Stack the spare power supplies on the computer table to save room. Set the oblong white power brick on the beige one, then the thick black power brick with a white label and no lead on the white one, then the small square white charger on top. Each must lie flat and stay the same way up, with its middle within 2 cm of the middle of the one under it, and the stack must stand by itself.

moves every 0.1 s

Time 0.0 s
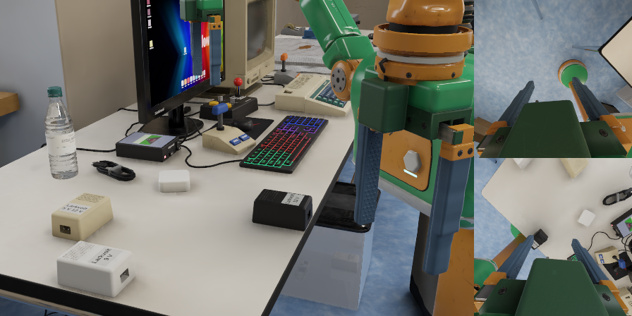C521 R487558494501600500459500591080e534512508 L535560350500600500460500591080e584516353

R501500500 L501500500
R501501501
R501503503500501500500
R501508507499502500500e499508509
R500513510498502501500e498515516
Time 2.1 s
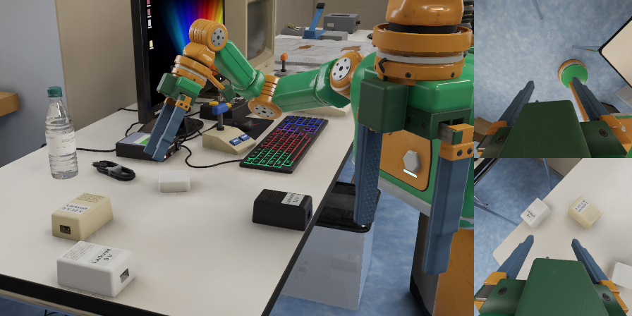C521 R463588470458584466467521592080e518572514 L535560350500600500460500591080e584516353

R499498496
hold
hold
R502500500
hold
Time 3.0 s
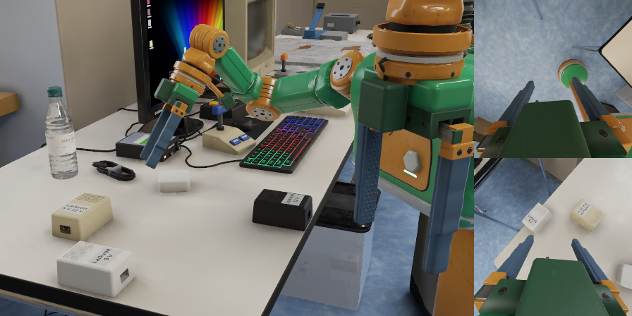C521 R461590465454584471475519595080e517572512 L535560350500600500460500591080e584516353

R491516468505517502500
R489517462505519502500e476507460
R489517462505519503500e478504455
R492514468505516503500
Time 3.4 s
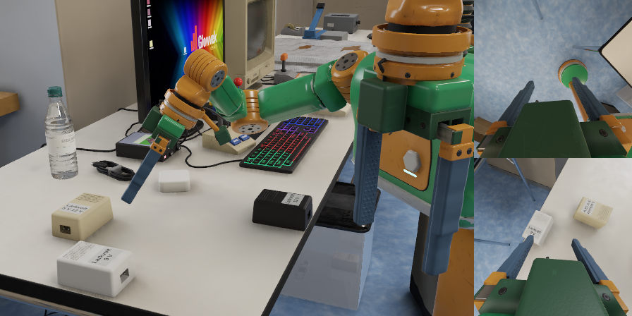C521 R456597450446584492501510599080e507574497 L535560349500600500459500591080e584516353

R495510475503513502500
R496509480502511501500
R495511480503511501500
R494514476504514501500
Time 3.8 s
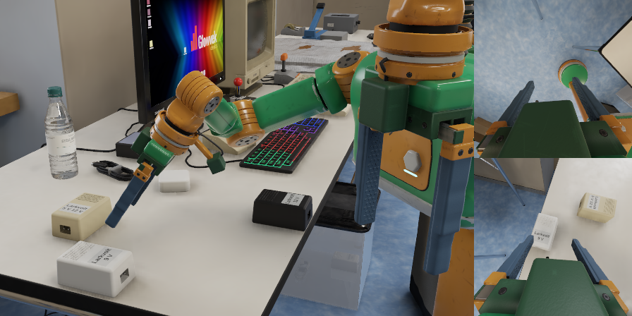C521 R454601442445583504516506599080e504575482 L535560349500600500460500591080e584516353

R494516473504515501500
R496514478504512501500
R498510485503508501500
R499505493501504501500
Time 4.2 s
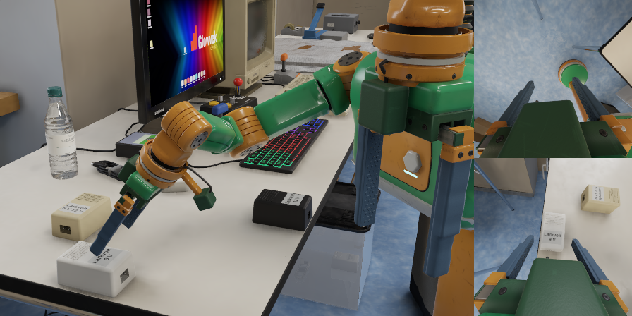C521 R452607432446582520534499594080e504574466 L535560349500600500460500591080e584516353

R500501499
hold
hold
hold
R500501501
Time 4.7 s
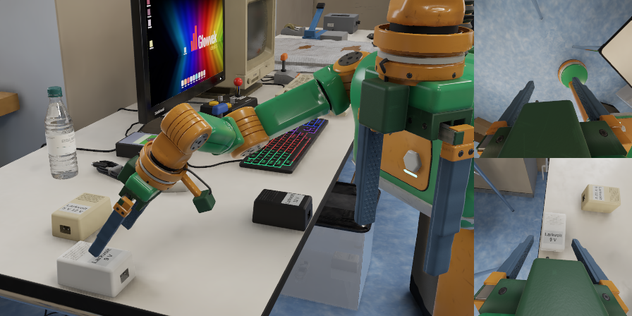C521 R452607432446582520534500594080e504574465 L535560349500600500460500591080e584516353

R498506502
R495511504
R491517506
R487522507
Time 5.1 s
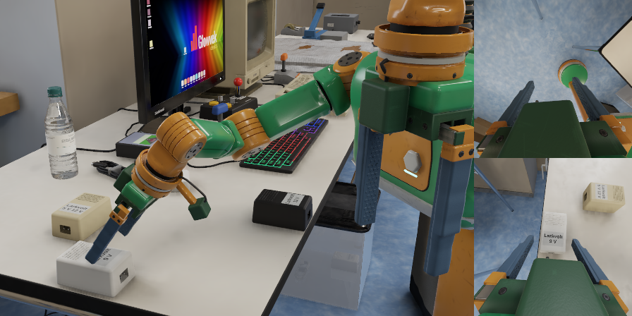C521 R450611433446582520534500594080e505575465 L535560349500600500460500591080e584516353

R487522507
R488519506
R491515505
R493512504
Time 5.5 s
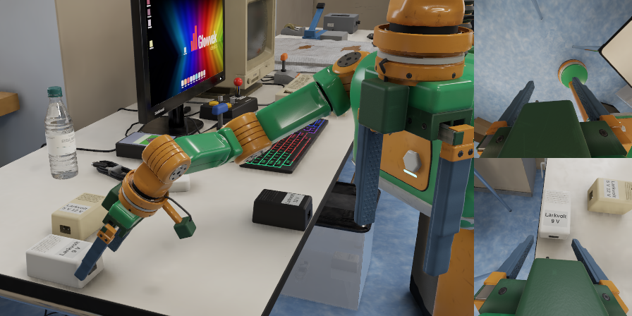C521 R444620436447582520535499594080e505576465 L535560349500600500460500591080e584516353

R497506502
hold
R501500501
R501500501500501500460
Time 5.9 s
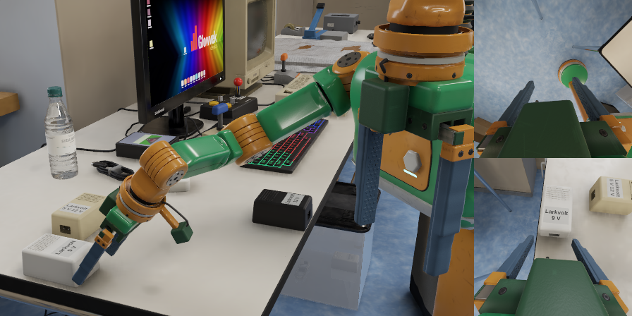C521 R443622436446582520534500594080e506577465 L535560349500600500460500591080e584516353

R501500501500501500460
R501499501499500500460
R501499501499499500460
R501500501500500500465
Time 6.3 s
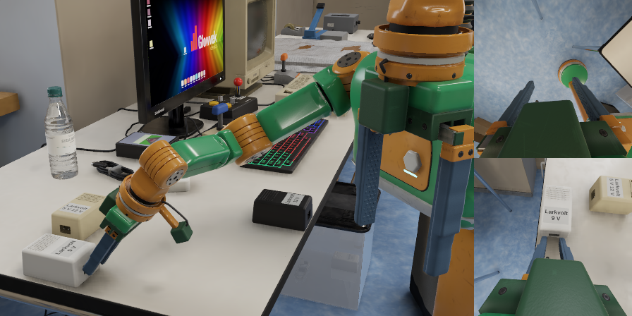C521 R443622436446582520535500594014e506577465 L535560349500600500460500591080e584516353

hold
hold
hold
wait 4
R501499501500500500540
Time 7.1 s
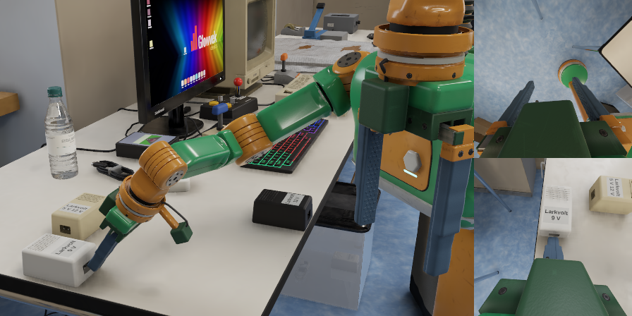C521 R443622436446582520535500594000e506577465 L535560349500600500460500591080e584516353

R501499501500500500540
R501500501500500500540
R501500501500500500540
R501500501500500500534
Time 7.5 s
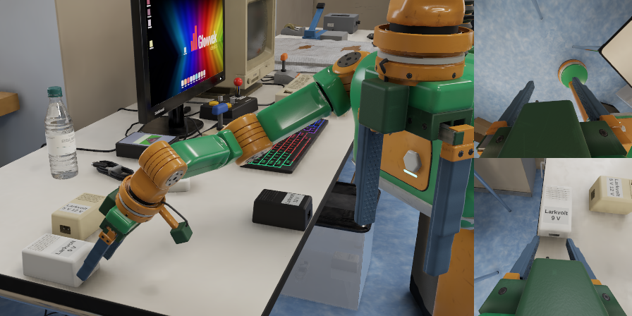C521 R443622436447582520535500594066e506577465 L535560349500600500460500591080e584516353

hold
hold
hold
R498499502500500502500
R493499505501500504500
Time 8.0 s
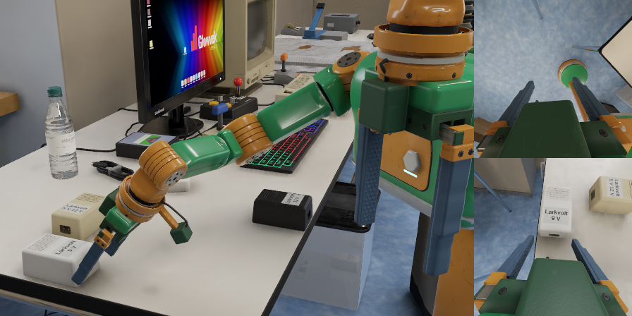C521 R442622436446581520535500594080e506577465 L535560349500600500460500591080e584516353

R487499507503500507500
R481499509504500510500
R477498510504500512500
R476498511504500513500
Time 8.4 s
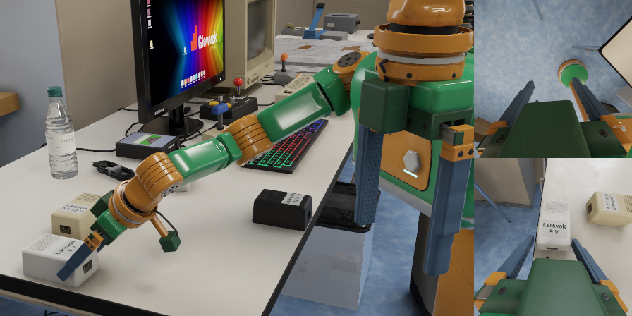C521 R435622440436573525535499594080e506577464 L535560349500600500460500591080e584516353

R479498509504500512500
R484498508503501510500
R490498505502500507500
R496498502
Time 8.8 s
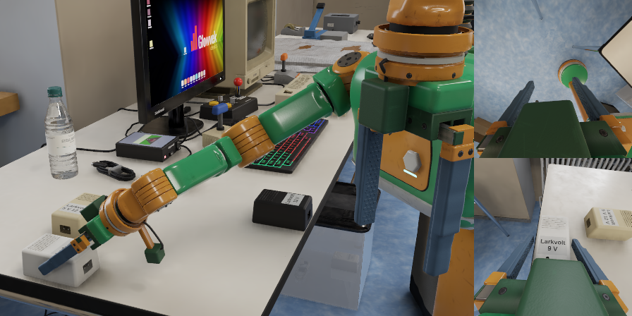C521 R427621442427562528536500593080e506577462 L535560349500600500460500591080e584516353

hold
hold
R501500502500500500460
R501500502500500500460
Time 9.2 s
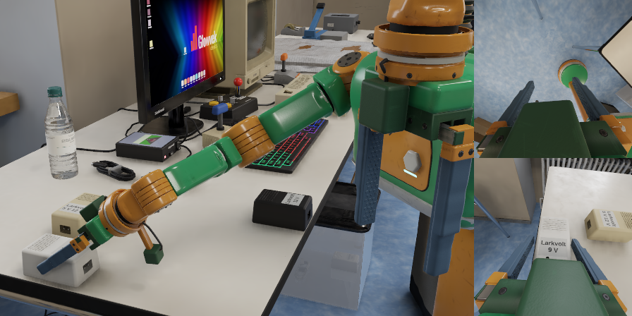C521 R427621443426562528536500593067e506577462 L535560349500600500460500591080e584516353

R501499501500500500460
R501499501500500500490
R501499501500500500490
R501499501500500500490
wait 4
R501493502
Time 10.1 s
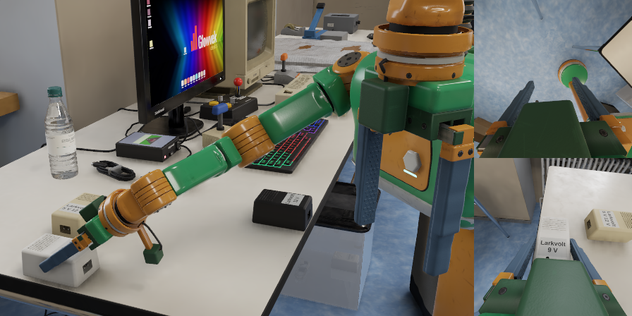C521 R427621443427562528536500593067e506577462 L535560349500600500460500591080e584516353

R501485503
R502473504
R503463506
R502457509e491486513
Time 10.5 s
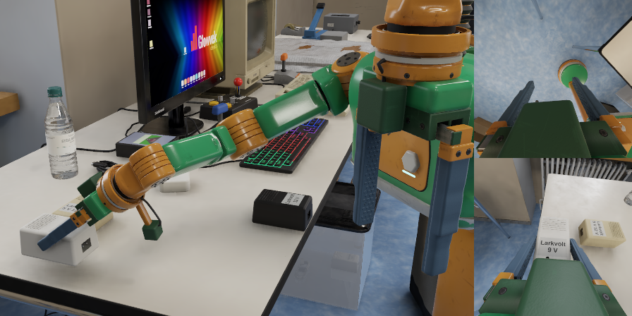C521 R427610444427563528535500594067e504575466 L535560349500600500460500591080e584516353

R501457513e491484514
R501467519
R500479523
R500490523500501501500
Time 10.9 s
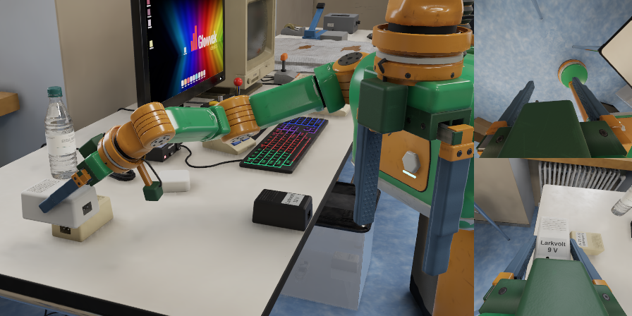C521 R426598452427562528535500594067e502570474 L535560349500600500460500591080e584516353

R501495522
R502497527
R501498535501501501500
R500498544
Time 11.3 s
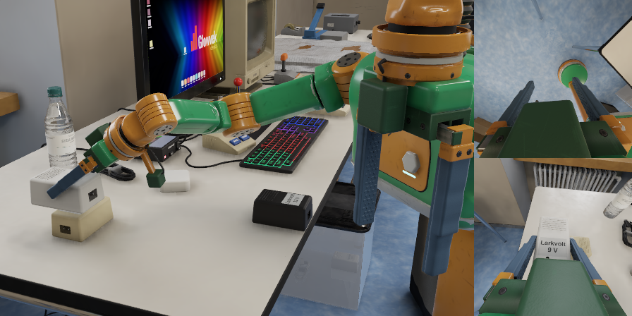C521 R426598465427562528536500593067e503571484 L535560349500600500460499591080e584516353

R501499547
R501504543
R501509534
R501512519
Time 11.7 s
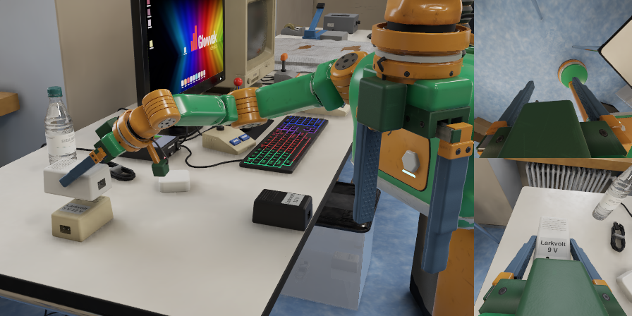C521 R426601480427562528536500593067e507572498 L535560350500600500460500591080e584516353

R502512507e503502504
R503507501
hold
hold
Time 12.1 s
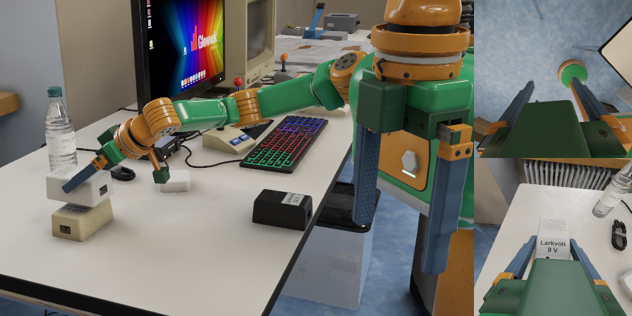C521 R426605482427562529537500593067e508573499 L535560350500600500460500591080e584516353

hold
hold
hold
R502497499500501501500
R503497498
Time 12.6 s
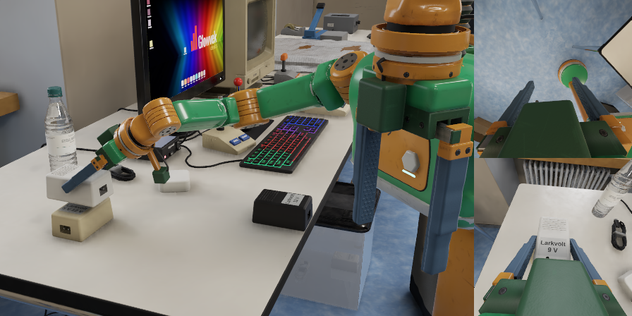C521 R426605482427562529537500593067e508573499 L535560350500600500460500591080e584516353

R503497498500500501500
hold
hold
R502499500
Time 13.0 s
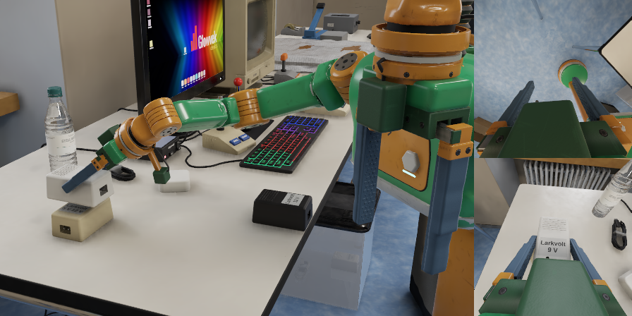C521 R426605482427562529537500593067e508573499 L535560350500600500460500591080e584516353

R502501499
R502502499
R502503499
R502503499
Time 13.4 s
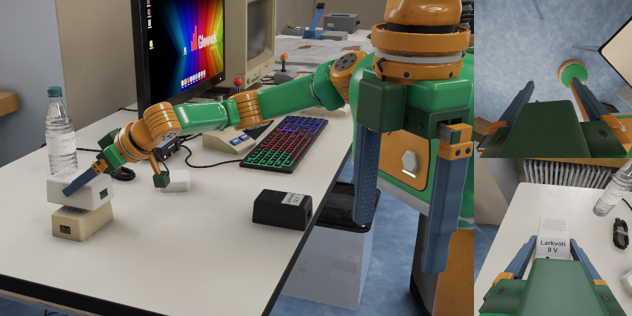C521 R426607482427562529537500593067e508573499 L535560350500600500460500591080e584516353

R502503499
R502502499
R502502499
R502501500
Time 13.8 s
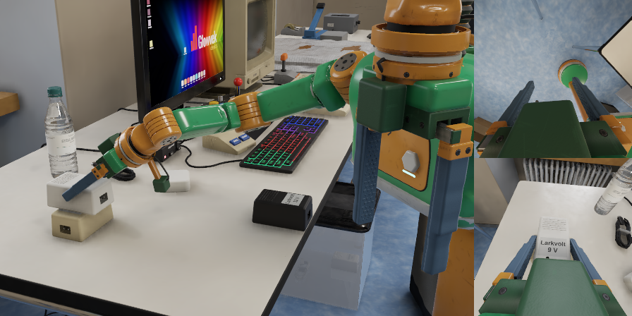C521 R426609482427562529537500593067e508574498 L535560350500600500460500591080e584516353

R502501500
R502502500
R502498500
hold
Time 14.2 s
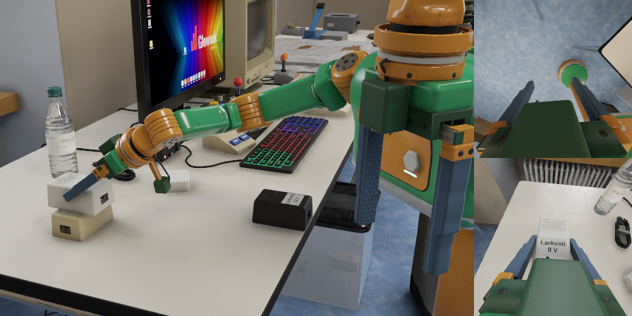C521 R426609482427562529537500593067e508575498 L535560349500600500460500591080e584516353

hold
hold
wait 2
R501499500500500500513
hold
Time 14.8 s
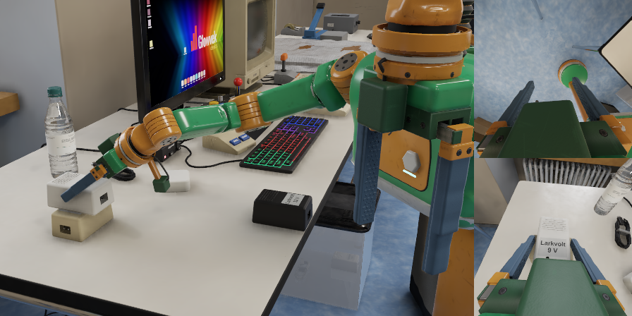C521 R426609482427562529537500593079e508574498 L535560350500600500460500591080e584516353

hold
hold
hold
hold
hold
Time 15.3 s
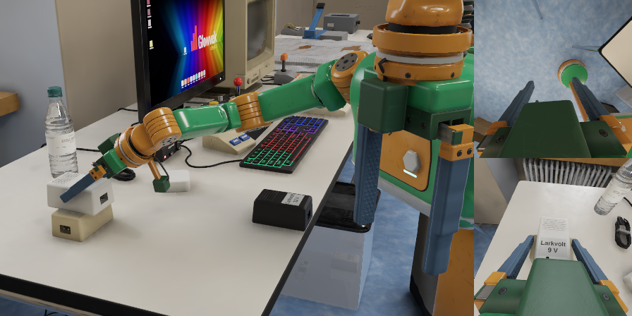C521 R426609482427562529537500593080e508574498 L535560350500600500460500591080e584516353

hold
hold
hold
R501500500
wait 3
R501498501 L501498500
R501493501e500493499 L501493500e498493500
R501486500e500487499 L501487500e499486500
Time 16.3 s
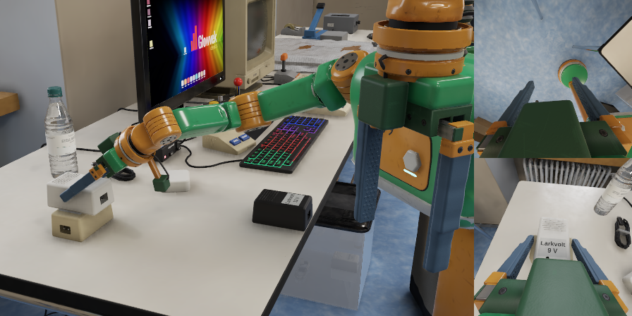C521 R426608482427562529537500593080e508573498 L535559349500600500460500591080e584515353

R502481500e500481499 L502482500e499481500
R502477500e499479499 L502477501e498479501
R501473500e499477499 L501474501e497478502
R501475500e499478499 L501476500e497478501
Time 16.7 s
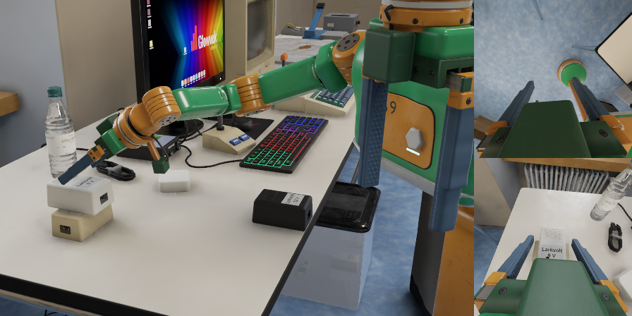C521 R426598482427562529537500593080e508565498 L535549350500600500460500591080e583507353

R501477501e499478499 L501477500e498479501
R501479500e500480499 L501480500e498480500
R501479500e500480499 L501480500e498480500
R501480500e500480499 L502481500e499480500
